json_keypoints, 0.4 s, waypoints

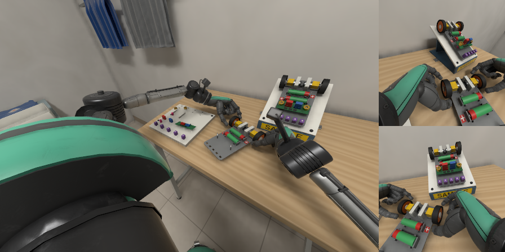R 512 207 882, 11 70 -71, 99 -15 1, 40, tips 15 9 124, 15 85 126, 6 43 72, -9 40 61, -22 39 56. L 534 350 882, -10 -70 -71, -99 16 -1, 41, tips 15 -9 125, 15 -85 126, 6 -44 72, -9 -40 62, -21 -39 57. Base. Head 52 33. Camera 133 70 1258, 41 66 -63, 77 -62 -14
{"right": {"points": [498.1, 122.9, 966.8, 481.9, 211.2, 881.7, 541.4, 202.0, 882.0], "thumb": [15.0, 8.7, 124.5], "index": [15.3, 84.5, 125.7], "middle": [6.4, 43.3, 72.1], "ring": [-9.4, 40.1, 61.1], "little": [-21.7, 39.4, 55.8]}, "left": {"points": [546.5, 433.8, 967.3, 504.2, 354.6, 882.2, 564.0, 345.2, 882.7], "thumb": [15.3, -8.7, 124.6], "index": [15.4, -84.7, 125.8], "middle": [6.3, -43.8, 71.8], "ring": [-9.3, -39.6, 61.9], "little": [-21.5, -38.9, 56.5]}, "base": [0.0, 0.0, 0.000], "head": [0.903, 0.582]}

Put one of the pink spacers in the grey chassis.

{"right": {"points": [497.1, 116.6, 989.0, 480.9, 204.8, 903.9, 540.4, 195.6, 904.3], "thumb": [14.9, 7.9, 124.5], "index": [15.4, 84.8, 125.7], "middle": [6.4, 43.3, 74.1], "ring": [-9.4, 40.1, 63.8], "little": [-20.8, 39.4, 58.8]}, "left": {"points": [547.9, 439.8, 989.5, 505.5, 360.6, 904.4, 565.3, 351.2, 904.9], "thumb": [15.5, -8.4, 124.5], "index": [15.4, -84.4, 125.8], "middle": [6.3, -43.9, 73.2], "ring": [-10.3, -39.6, 65.1], "little": [-21.3, -39.1, 59.5]}, "base": [0.0, 0.1, 0.000]}
